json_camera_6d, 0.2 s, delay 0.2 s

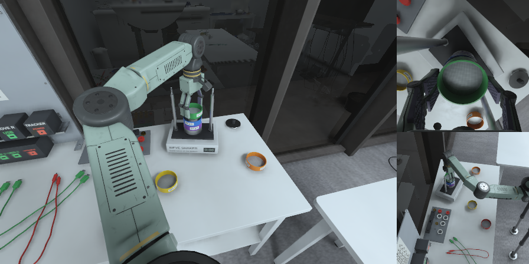R -23 -98 722, 0 74 67, 64 -51 57, 80. Base. Head -12 42. Camera 1354, 0 -74 -67
{"arm": {"position": [-0.023, -0.098, 0.722], "rotation": [-0.765, -0.432, 0.478, 0.644, -0.511, 0.570], "gripper": 0.080}, "base": [0.000, 0.000, 0.000], "head": [-0.210, 0.732]}

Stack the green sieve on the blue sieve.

{"arm": {"position": [-0.023, -0.086, 0.732], "rotation": [-0.766, -0.432, 0.477, 0.643, -0.512, 0.570], "gripper": 0.074}, "base": [0.000, 0.000, 0.000], "head": [-0.209, 0.732]}
